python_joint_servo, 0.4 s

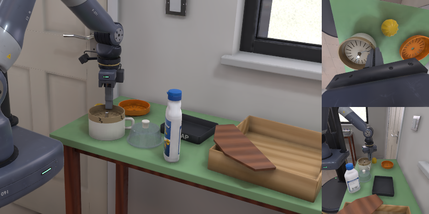R joints -88 41 90 0 48 58, 76 450 792, 0 0 -100, -50 86 0, 3. Torso joints 411. Base. Camera 867 -544 1277, -48 80 -36, 85 53 4
arm.servo_j([-1.537, 0.714, 1.578, -0.003, 0.845, 1.011])
arm.gripper.move(0.003)
torso.move(0.411)
base.move(0.000, 0.000, 0.000)

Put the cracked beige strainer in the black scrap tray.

arm.servo_j([-1.536, 0.683, 1.569, -0.002, 0.885, 1.010])
arm.gripper.move(0.000)
